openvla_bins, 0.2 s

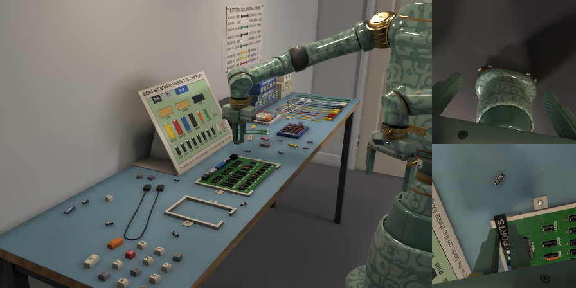R 81 -18 1509, 0 94 35, 88 16 -44, 14. L 465 92 1150, -1 94 34, -50 -30 81, 110. Base. Camera 574, 0 -94 -34

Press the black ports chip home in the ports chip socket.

125 148 98 128 130 130 1 128 128 128 128 128 128 255 128 128 128
